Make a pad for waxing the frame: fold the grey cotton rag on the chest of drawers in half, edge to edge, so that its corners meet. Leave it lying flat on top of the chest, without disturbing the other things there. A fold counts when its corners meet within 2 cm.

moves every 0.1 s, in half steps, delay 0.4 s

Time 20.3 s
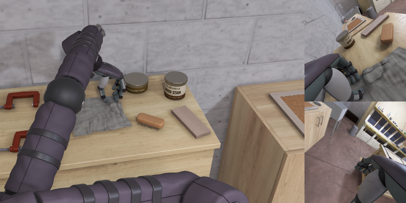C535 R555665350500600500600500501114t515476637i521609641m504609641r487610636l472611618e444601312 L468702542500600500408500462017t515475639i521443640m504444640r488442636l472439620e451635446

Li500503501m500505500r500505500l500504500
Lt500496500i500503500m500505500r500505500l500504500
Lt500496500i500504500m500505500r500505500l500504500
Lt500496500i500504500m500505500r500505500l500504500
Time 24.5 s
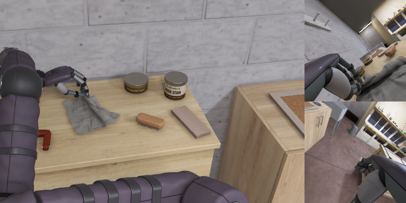C535 R555665350500600500600500501114t515476637i521609641m504609641r487610636l472611618e444600312 L442694534562573528433568471000t515461639i522451642m502460640r487457636l472455620e424629445

hold
hold
L496498498500498500500
L493498497500496500500
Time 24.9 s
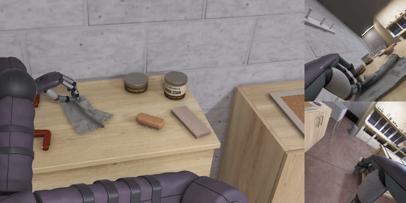C535 R555665350500600500600500501114t515476637i521609641m504609641r487610636l472611618e444600312 L436697532565571529435571472000t515461639i522451642m502460640r487457636l472455620e421632447

L489498495500490500500
L487498495500488500500
L488498494500488500500
L490498497500492500500
Lt503476489i497516491m502502497r500495500l500495501
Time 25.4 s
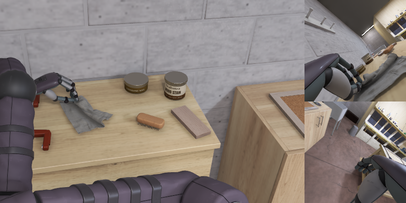C535 R555665350500600500600500502114t515476637i521609641m504609641r487610636l472611618e444600312 L435698532564571530435571471000t515461639i522451642m502460640r487457636l472455620e421631446

L499498498500498500500t501499498i499500497m502486502r498487500l500490500
L499498498t500515500i499488498m501481501r498481501l499480501
Lt500520501i499488498m501481501r501487499l500484500
Lt499520502i499488499m501485500r502492500
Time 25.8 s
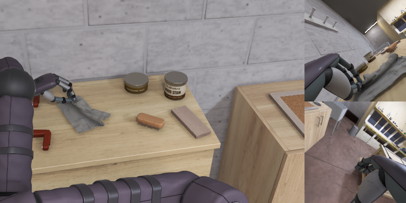C535 R555665350500600500600500501114t515476637i521609641m504609641r487610636l472611618e444600312 L433698532562571534438571466000t515461639i522451642m502460640r487457636l472455620e421629445

Lt500508501i500495500m501494500l501497499
Lt500501501i500500501m500499501r500498500
Lt500498500m500501500
hold
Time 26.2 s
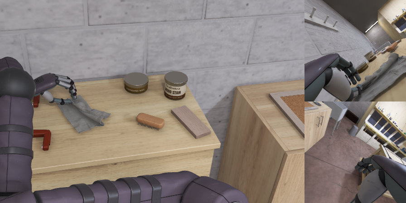C535 R555665350500600500600500501114t515476637i521609641m504609641r487610636l472611618e444600312 L433698532562571534438570466021t515475639i521439640m504440640r487439636l472436621e421629445

hold
L499492498500500503500t500497500i500502500m500501500r500503500l500503500
L499484498497500507500t501489498i500506498m500503499
L499470498494502512500t500497499i500502499m500501500r500505500l500505500
L503460498490502517500t501489497i500507498m500503499r500505500l500505500
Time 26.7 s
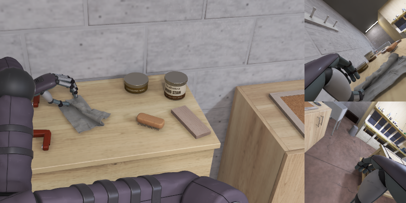C535 R555665350500600500600500501114t515476637i521609641m504609641r487610636l472611618e444600312 L433698532562571534438570466026t515479640i521438641m504437640r488437636l473434620e421629445

L514454495487504524500t499501501i500499501m500500501
L527452493486506529500t500494499i500503499m500501499
L545462488484510533500t499507502i500496501m500500501r500496500l500496500
L557472484484510536500
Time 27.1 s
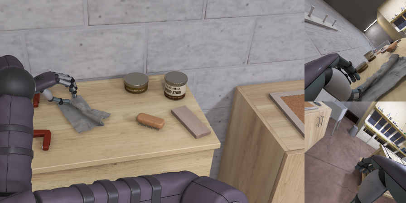C535 R555665350500600500600500501114t515476637i521609641m504609641r487610636l472611618e444600312 L433695532559575532434567465017t516472638i521442640m504439640r488441636l473439620e423626443

L567482480485512535500
L573490478486512536500
L574498477486514536500
L577504478486512536500
